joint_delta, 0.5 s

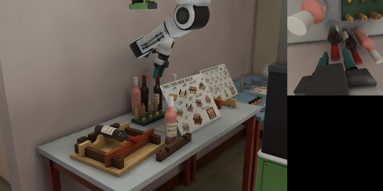R joints 3 64 76 72 -42 -89 104, 824 -372 224, 34 3 -94, -10 99 -1, 47. Torso joints 601. Base. Camera -352 1036 619, 65 -71 -27, -74 -67 -3

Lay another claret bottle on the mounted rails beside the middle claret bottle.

R501498501497502503501460 B500500500
